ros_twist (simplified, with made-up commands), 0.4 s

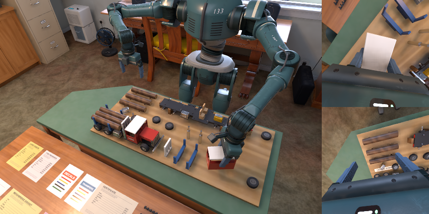R 375 -298 188, 0 0 -100, 0 100 0, 110. L 621 282 114, 11 -18 -98, -87 -49 0, 57. Base. Camera 1116 342 845, -61 -39 -69, -49 87 -6

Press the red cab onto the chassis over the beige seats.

right_twist: {linear: {x: 0.000, y: 0.000, z: 0.000}, angular: {x: 0.00, y: 0.00, z: 0.00}}
right_gripper: {position: 0.110}
left_twist: {linear: {x: -0.155, y: -0.094, z: 0.141}, angular: {x: 0.00, y: 0.00, z: 0.85}}
left_gripper: {position: 0.046}
cmd_vel: {linear: {x: 0.000, y: 0.000}, angular: {z: 0.000}}
